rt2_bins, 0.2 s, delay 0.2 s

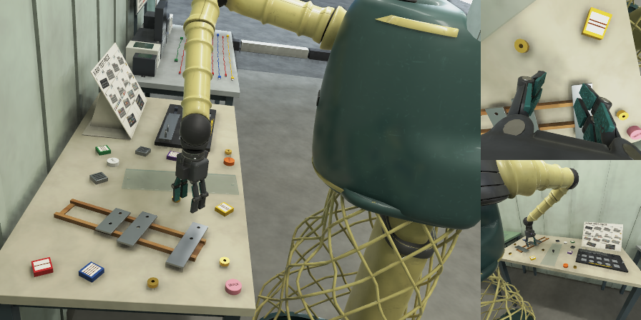R 506 106 84, 0 0 -100, -88 48 0, 63. Base. Camera 232 1157 835, 12 -87 -48, -97 -20 13

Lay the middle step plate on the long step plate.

0 117 150 128 128 128 155 112 128 128 128
